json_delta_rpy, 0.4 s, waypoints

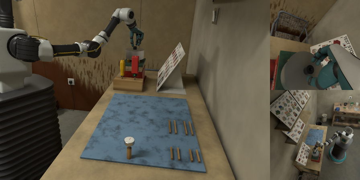R 715 -277 270, 2 0 -100, 100 0 2, 36, tips 15 21 124, 24 72 125, 6 72 125, -10 40 64, -22 40 58. Base. Camera -340 -1108 505, 72 56 -40, 62 -78 3

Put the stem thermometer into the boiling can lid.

{"arm": {"position": {"x": -34.1, "y": -57.0, "z": 21.6}, "rotation": {"roll": 0.0, "pitch": 0.3, "yaw": 5.2}, "thumb": {"thumb_x": 0.1, "thumb_y": -0.8, "thumb_z": 0.0}, "index": {"index_x": 0.0, "index_y": 0.5, "index_z": 0.0}, "middle": {"middle_x": 0.0, "middle_y": 0.8, "middle_z": 0.0}, "ring": {"ring_x": 0.0, "ring_y": 0.0, "ring_z": 1.8}, "little": {"little_x": 0.4, "little_y": -0.2, "little_z": 0.9}}, "base": {"forward": 0.2, "left": 0.1, "turn_left": 0.0}}
